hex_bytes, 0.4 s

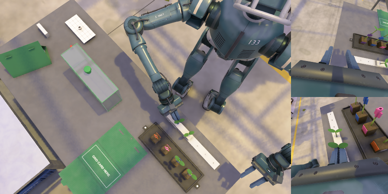R 155 1091 220, 44 65 -63, -82 -1 -58, 4. L 420 993 -48, -54 70 -47, -66 -1 75, 42. Base. Camera 1160, 0 95 30, 100 0 0

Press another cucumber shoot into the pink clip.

A2C8B76B756580BA14F168008008008008008009EB800800800
